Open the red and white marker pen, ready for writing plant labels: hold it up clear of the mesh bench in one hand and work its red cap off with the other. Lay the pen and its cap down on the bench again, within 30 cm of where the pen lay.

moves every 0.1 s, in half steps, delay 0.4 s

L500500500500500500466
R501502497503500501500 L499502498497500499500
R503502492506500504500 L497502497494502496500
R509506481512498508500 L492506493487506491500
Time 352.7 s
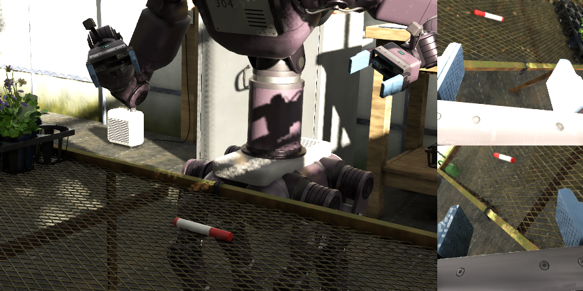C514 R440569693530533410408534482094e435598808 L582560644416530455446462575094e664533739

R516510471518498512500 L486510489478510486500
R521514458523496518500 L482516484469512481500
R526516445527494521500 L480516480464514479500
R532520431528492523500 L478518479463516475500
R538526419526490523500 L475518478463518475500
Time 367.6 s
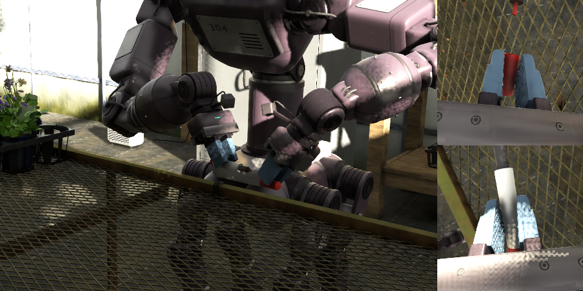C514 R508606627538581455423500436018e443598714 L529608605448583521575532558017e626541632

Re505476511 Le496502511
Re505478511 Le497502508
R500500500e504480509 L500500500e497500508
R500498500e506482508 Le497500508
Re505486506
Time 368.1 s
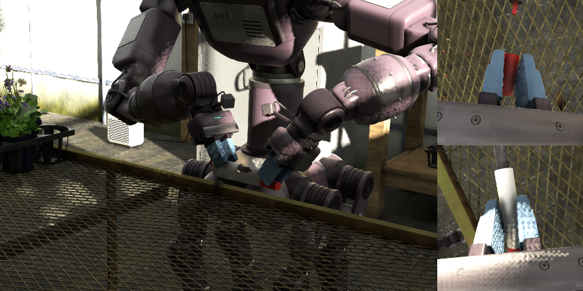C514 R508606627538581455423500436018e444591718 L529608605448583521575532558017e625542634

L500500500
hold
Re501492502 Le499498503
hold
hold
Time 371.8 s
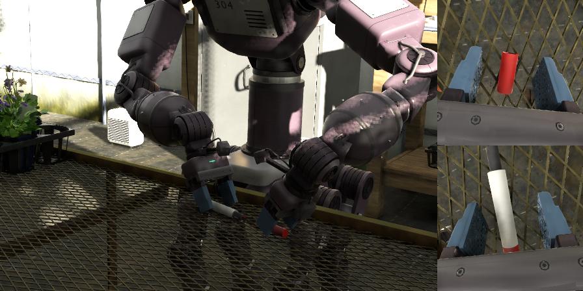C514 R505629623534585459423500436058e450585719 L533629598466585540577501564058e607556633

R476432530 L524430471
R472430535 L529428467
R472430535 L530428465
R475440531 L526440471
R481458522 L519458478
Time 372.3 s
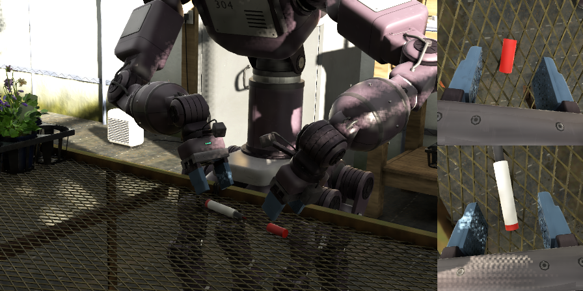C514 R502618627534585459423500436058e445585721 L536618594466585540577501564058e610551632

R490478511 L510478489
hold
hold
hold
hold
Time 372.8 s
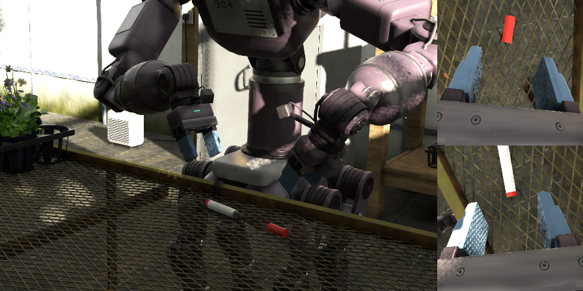C514 R495604635534585459423500436058e436584725 L542603586466585540577501564058e614541630

hold
hold
hold
hold
hold
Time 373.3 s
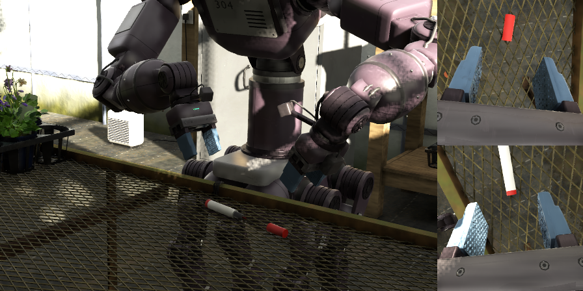C514 R495603635534585459423500436058e435584725 L542603586466585540577501564058e614541630

hold
hold
hold
hold
hold
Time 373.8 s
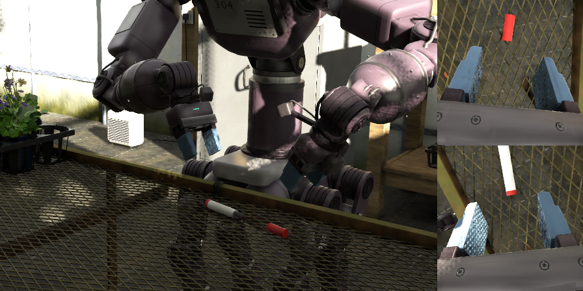C514 R495603635534585459423500436058e435584725 L542603586466585540577501564058e614541630

done
